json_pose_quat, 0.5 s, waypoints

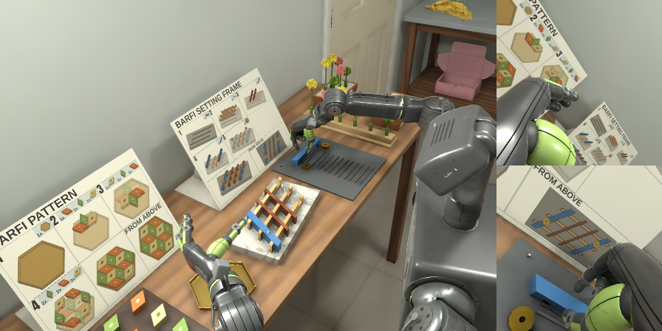R 449 -510 51, -1 0 -100, 95 -32 0, 12, tips 15 27 125, 15 66 126, 6 43 74, -10 40 66, -21 39 60. L 482 130 293, 8 -99 11, -99 -7 9, 96, tips 15 12 123, 21 -106 124, 4 -106 125, -13 -107 122, -28 -104 102. Base. Camera 158 746 932, 29 -75 -59, -95 -32 -7
{"right": {"position": [0.449, -0.510, 0.051], "rotation": [0.000, -0.812, -0.584, 0.003], "gripper": 0.012, "thumb": [0.015, 0.027, 0.125], "index": [0.015, 0.066, 0.126], "middle": [0.006, 0.043, 0.074], "ring": [-0.010, 0.040, 0.066], "little": [-0.021, 0.039, 0.060]}, "left": {"position": [0.482, 0.130, 0.293], "rotation": [0.530, 0.512, -0.431, 0.521], "gripper": 0.096, "thumb": [0.015, 0.012, 0.123], "index": [0.021, -0.106, 0.124], "middle": [0.004, -0.106, 0.125], "ring": [-0.013, -0.107, 0.122], "little": [-0.028, -0.104, 0.102]}, "base": [0.000, 0.000, 0.000]}

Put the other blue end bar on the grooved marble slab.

{"right": {"position": [0.449, -0.510, 0.033], "gripper": 0.000, "thumb": [0.015, 0.038, 0.122], "index": [0.017, 0.054, 0.123], "middle": [0.006, 0.043, 0.073], "ring": [-0.010, 0.040, 0.065], "little": [-0.021, 0.039, 0.059]}, "left": {"rotation": [0.530, 0.511, -0.431, 0.521]}, "base": [0.000, 0.000, 0.001]}
